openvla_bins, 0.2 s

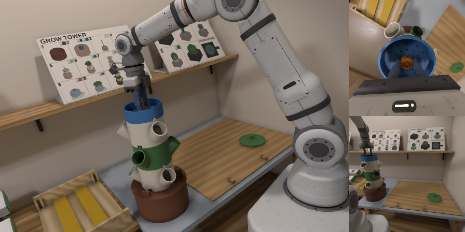R -114 -31 864, 16 92 36, 31 -39 87, 34. Camera 698, -16 -92 -36

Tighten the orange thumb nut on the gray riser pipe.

128 128 128 128 128 128 107
